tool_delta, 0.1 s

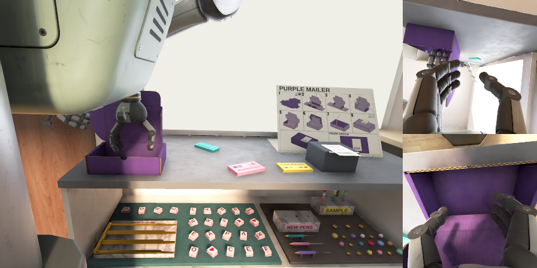R -211 241 665, 1 100 1, -100 1 -5, 84, tips 0 -52 145, 23 50 146, 0 50 146, -23 50 146. L -410 183 774, 87 49 3, -7 7 99, 35, tips 0 27 145, 23 -26 146, 0 -26 147, -23 -26 147. Base. Camera 1029, 1 28 96, 100 -4 0

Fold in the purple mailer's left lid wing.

R487498532500499501501t500500500i500500500m500500500r500500500 L499502501501500501499t500500500i500499500m500500500r500500500 B500500500
